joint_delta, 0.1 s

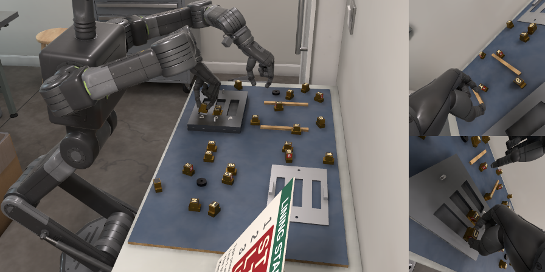R joints 116 -5 -100 102 84 -101 95, 374 52 941, -15 -39 -91, 99 -1 -16, 8, tips 16 29 124, 16 59 125, 6 45 63, -10 43 56, -22 42 51. L joints 98 41 -79 104 65 -79 53, 548 136 986, -1 0 -100, -98 18 1, 16, tips 15 -25 124, 16 -69 125, 6 -43 74, -10 -41 66, -21 -39 60. Torso joints 232. Base. Camera 639 -1217 1670, -18 82 -55, 98 18 -5

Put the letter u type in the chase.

R477502511504471481507492t501510498i501491497m500500500r500500500l500500500 L500500500501500500500501t500500500i500500500m500500500r500500500l499500500 B500500500
